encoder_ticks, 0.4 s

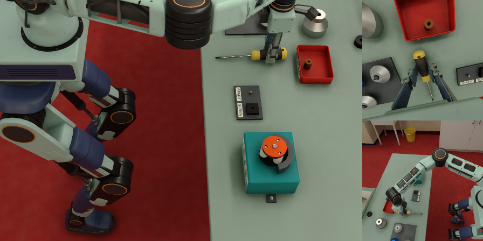R joints 30 82 73 83 -80 75 -132, 596 85 789, -1 -1 -100, 4 -100 1, 32. Torso joints 343. Base. Camera 337 -857 1891, 1 54 -84, 100 0 1
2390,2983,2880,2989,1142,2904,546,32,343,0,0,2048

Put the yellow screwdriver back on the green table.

2390,2985,2876,2991,1138,2897,548,45,342,0,0,2048
